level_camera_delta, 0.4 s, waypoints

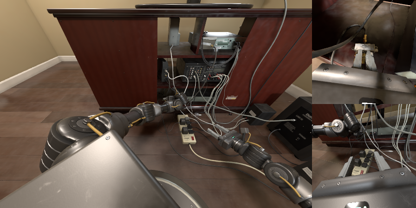R 344 519 368, -43 24 87, 90 0 44, 60. L 111 589 734, -36 60 71, 93 22 29, 13. Head 45 41. Camera 616, 0 66 75, 100 0 0

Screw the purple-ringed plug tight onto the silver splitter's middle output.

L489492493503500488523 E501500
